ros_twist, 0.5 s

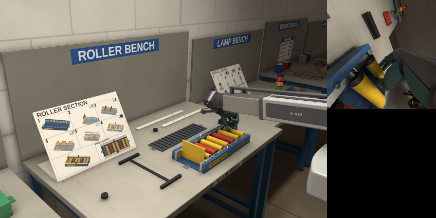R 627 -158 48, -46 -2 -89, 6 -100 0, 29, tips 15 24 123, 23 69 123, 6 67 123, -8 28 65, -17 31 56. Base. Camera -115 1110 704, 66 -66 -35, -70 -71 1

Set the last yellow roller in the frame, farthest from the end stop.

twist: {linear: {x: 0.000, y: 0.000, z: 0.000}, angular: {x: 0.00, y: 0.00, z: 0.00}}
gripper: {position: 0.038}
thumb: {thumb_x: 0.000, thumb_y: -0.010, thumb_z: 0.000}
index: {index_x: 0.000, index_y: 0.009, index_z: 0.000}
middle: {middle_x: 0.000, middle_y: 0.012, middle_z: 0.001}
ring: {ring_x: 0.002, ring_y: 0.000, ring_z: 0.007}
little: {little_x: 0.000, little_y: 0.000, little_z: 0.011}
cmd_vel: {linear: {x: 0.000, y: 0.000}, angular: {z: 0.000}}
